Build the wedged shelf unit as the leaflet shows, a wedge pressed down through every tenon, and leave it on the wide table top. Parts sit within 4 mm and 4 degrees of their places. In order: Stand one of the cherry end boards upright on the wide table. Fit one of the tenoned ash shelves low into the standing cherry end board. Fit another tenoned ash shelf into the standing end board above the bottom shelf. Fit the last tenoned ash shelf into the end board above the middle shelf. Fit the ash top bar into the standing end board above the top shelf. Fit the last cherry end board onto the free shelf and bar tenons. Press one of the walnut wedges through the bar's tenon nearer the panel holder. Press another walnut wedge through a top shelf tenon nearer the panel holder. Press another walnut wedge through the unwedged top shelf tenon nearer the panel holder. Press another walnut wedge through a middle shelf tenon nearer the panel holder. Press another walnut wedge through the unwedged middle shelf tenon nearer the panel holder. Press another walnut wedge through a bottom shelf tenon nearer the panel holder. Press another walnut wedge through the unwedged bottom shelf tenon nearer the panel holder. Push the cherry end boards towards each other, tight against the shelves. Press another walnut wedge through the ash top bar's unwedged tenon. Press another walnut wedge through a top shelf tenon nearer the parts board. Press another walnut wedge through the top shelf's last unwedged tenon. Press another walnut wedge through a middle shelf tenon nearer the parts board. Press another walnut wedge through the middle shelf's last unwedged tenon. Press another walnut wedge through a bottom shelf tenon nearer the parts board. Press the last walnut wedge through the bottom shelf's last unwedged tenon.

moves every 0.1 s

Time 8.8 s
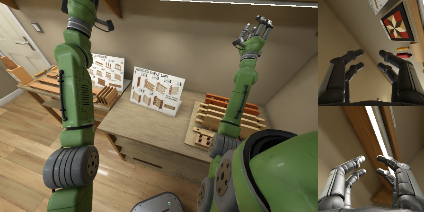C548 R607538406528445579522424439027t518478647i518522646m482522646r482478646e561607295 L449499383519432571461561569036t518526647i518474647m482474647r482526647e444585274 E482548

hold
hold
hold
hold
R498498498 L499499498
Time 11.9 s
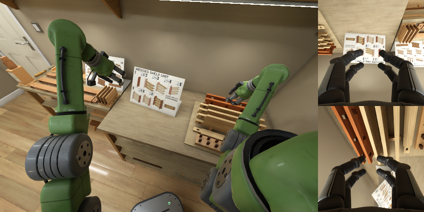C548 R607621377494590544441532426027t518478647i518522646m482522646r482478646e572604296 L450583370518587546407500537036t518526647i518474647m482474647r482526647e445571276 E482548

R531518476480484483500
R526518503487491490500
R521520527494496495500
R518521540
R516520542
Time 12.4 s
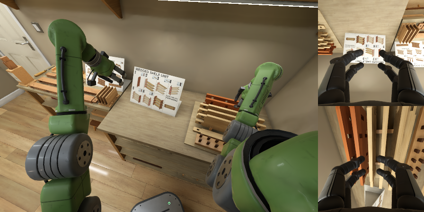C548 R623634378507598519464521409027t518478647i518522646m482522646r482478646e578603307 L450583370518587547407500537036t518526647i518474647m482474647r482526647e445571276 E482548

R513516537
R510513530 Le499523516
R506508520
R503504512
hold
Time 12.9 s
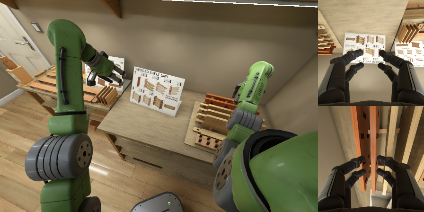C548 R629641392508598520464521409027t518478647i518522646m482522646r482478646e582598317 L450583369518587547407500537036t518526647i518474647m482474647r482526647e444571275 E482548

hold
hold
hold
hold
R499499499
R499499500
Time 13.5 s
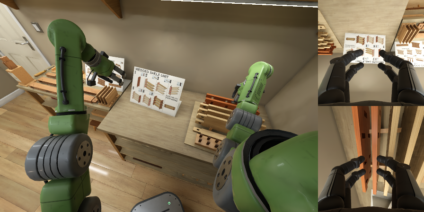C548 R629641393508598521464522409027t518478647i518522646m482522646r482478646e582598317 L450583370518587546407500537036t518526647i518474647m482474647r482526647e445571275 E482548

hold
R500499499
hold
hold
R498504498e500499502 Le500504503
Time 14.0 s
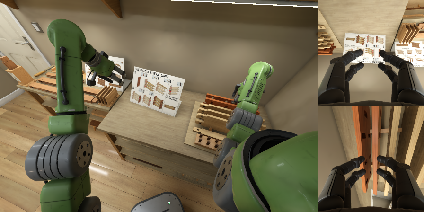C548 R629641393508598520464522409027t518478647i518522646m482522646r482478646e582598317 L450583370518587546407500537036t518526647i518474647m482474647r482526647e445571275 E482548

R498511498499500500500e499503500
R498518499e499508501 Le500501503
R498522500499500500500
R498522499
R498520499
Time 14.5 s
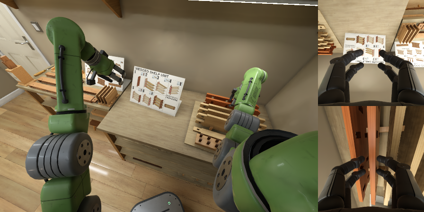C548 R628651393508598519464520409027t518478647i518522646m482522646r482478646e582600317 L450582370518587546407500537036t518526647i518474647m482474647r482526647e444571276 E482548

R499514498500500500500
R499509498
hold
R499502498
hold
hold
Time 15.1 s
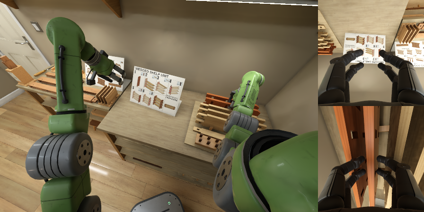C548 R628655393508598518464520409027t518478647i518521646m482521646r482478646e582602317 L450582370518587546407500537036t518526647i518474647m482474647r482526647e445571276 E482548

Rt500503500i500498500m500498500r500502500
Rt500505500i500496500m500496500r500504500
Rt500505500
Rt500505500i500496500m500496500r500504500
Rt500505500i500496500m500496500r500504500
Rt500505500i500496500m500496500r500504500
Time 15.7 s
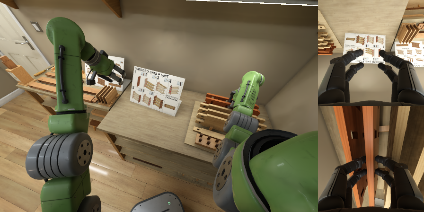C548 R628655393508598519464520409015t518485647i518517646m482517646r482483646e582602317 L450582370518587546407500537036t518526647i518474647m482474647r482526647e444571276 E482548

Rt500503500i500496500m500499500r500504500
Rt500500499i500501500m500501500r500504500
Rr500504500
Rt500508497i500490497m500490497r500507497
Rt500519492i500474489m500475489r500522489
Rt500527486i500462478m500462478r500535478
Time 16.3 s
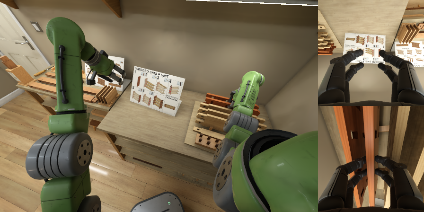C548 R628655393508598518464520409012t518487646i518516646m482516646r482487646e582602317 L450582370518587546407500537036t518526647i518474647m482474647r482526647e444571276 E482548

R499498498t500529483i500461475m500461475r500537475
R499493499i500462476m500462477
R499487499r500536476
R499477499
R497469499
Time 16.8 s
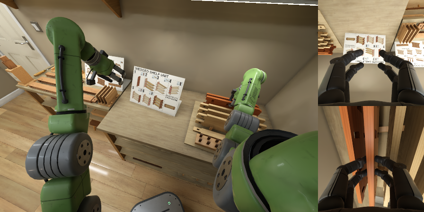C548 R628651393508598518464519409009t518489646i518514646m482514646r482489645e581601317 L450582369518587546407500537036t518526647i518474647m482474647r482526647e444571276 E482548

R492460499501499499500
R485451499500498498500
R476444499499497497500
R470438500498495496500
R467435500498494495500
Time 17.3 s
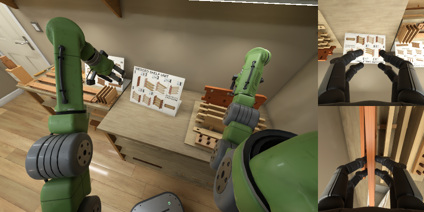C548 R619626393511598518469521407009t518489646i518515646m482515646r482489645e577591318 L450582369518587546407500537036t518526647i518474647m482474647r482526647e444571276 E482548

R465436499498494494500
R458446501498493491500t500527484i500461475m500462476r500535477
R450457503499491488500
R439471503500489486500e458497498
R431481501501487485500e452505493
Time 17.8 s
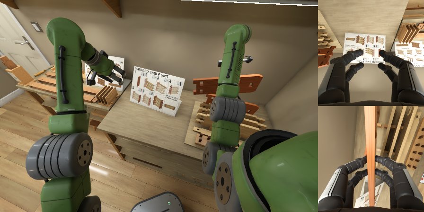C548 R592601395529593520491524403009t518489646i518515646m482514646r482489645e561583319 L450583369518587546407500537036t518526647i518474647m482474647r482526647e444571276 E482548

R427485496502486483500
R428485489503486483500
R430484480505486483500r500535478
R434484471507486483500
R441485460508486483500
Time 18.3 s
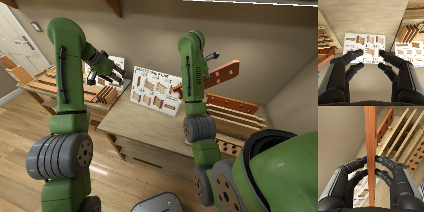C548 R556592387549578539525531408009t518489646i518515646m482514646r482489645e537595308 L450583369518587546407500537036t518526647i518474647m482474647r482526647e445571276 E482548

R448488451510486484500
R458494446510487486500
R466501447510489487500
R467515464507492487500e495531455
R464530485504494486500 L500500499
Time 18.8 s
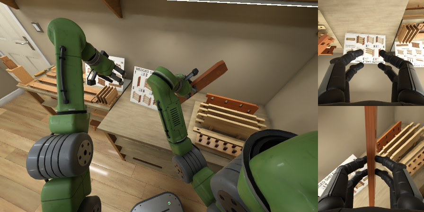C548 R537592366555557561550536421009t518489646i518515646m482514646r482489645e528615285 L450583370519587546407500537036t518526647i518474647m482474647r482526647e445571277 E482548

R456540503503495485500
R448543512504495484500
R442540512505493484500r500534479
R439537507506490484500
R437533502506488484500
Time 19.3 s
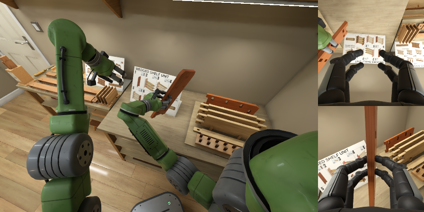C548 R506615370560533573570524432009t518489646i518515646m482514646r482489645e523624277 L450583370518587546407500537036t518526647i518474647m482474647r482526647e445571276 E482548

R437530498507488485500
R436528495507487486500
R435527493506485487500
R435526491506485488500
R436525488506485489500
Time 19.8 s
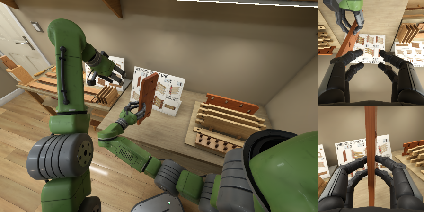C548 R470630368545510589588510454009t518489646i518515646m482514646r482489645e511627276 L450583370518587546407500537036t518526647i518474647m482474647r482526647e445571276 E482548

R439524486505485489500
R444521485504486490500
R457515487503489493500
R473509491502493496500
R489504496
